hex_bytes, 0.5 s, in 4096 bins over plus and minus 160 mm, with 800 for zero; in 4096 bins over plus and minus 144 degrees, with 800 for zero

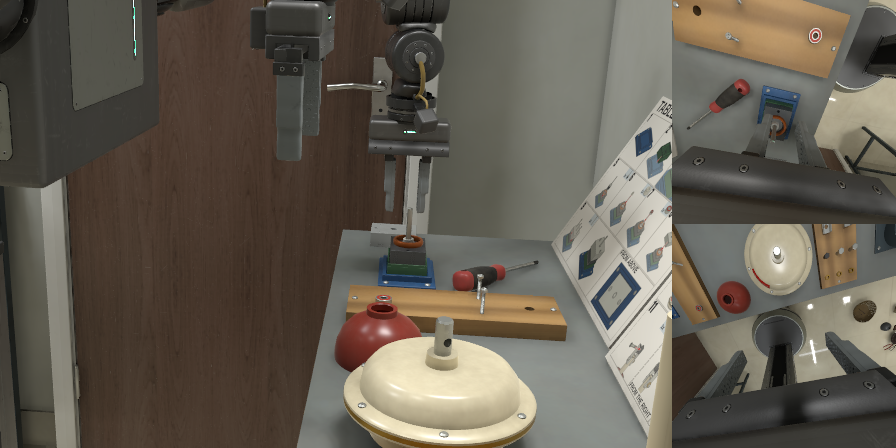R -28 150 792, 0 100 0, -11 0 -99, 110. L 111 318 1185, 0 100 0, -100 0 7, 33. Base. Camera 444, 1 29 96, 100 -4 0

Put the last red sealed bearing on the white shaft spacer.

800800800800800800000CD88EDA02800800800B40800800800
